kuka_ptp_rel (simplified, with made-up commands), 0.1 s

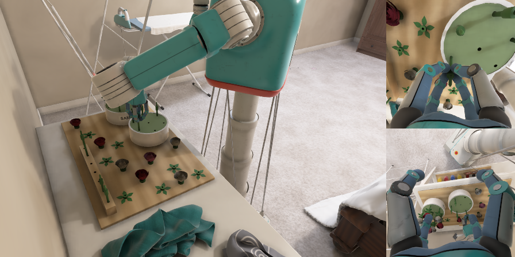R joints 85 37 -70 136 92 -91 26, 243 -86 367, 0 0 -100, 0 100 0, 107, tips 0 -60 123, 60 0 123, 0 60 123, -60 0 123. L joints 49 46 -72 106 -119 81 0, 379 204 142, 0 2 -100, 34 -94 -2, 7, tips 0 10 123, 10 0 123, 0 -10 123, -10 0 123. Torso joints 633. Base. Camera -129 948 723, 28 -77 -58, -93 -37 4

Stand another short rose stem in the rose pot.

R: PTP_REL {A1 -0.56, A2 1.89, A3 0.31, A4 -0.36, A5 0.17, A6 -0.07, A7 -2.31}
R: GRIP(92.1)
R: SET_thumb({thumb_x 0.0, thumb_y 1.3, thumb_z 0.7})
R: SET_index({index_x -3.3, index_y 0.0, index_z 0.7})
R: SET_middle({middle_x 0.0, middle_y -3.3, middle_z 0.7})
R: SET_ring({ring_x 3.3, ring_y 0.0, ring_z 0.7})
L: PTP_REL {A1 -0.30, A2 -0.17, A3 -0.22, A4 -0.51, A5 -0.34, A6 -0.48, A7 -0.23}
L: GRIP(0.0)
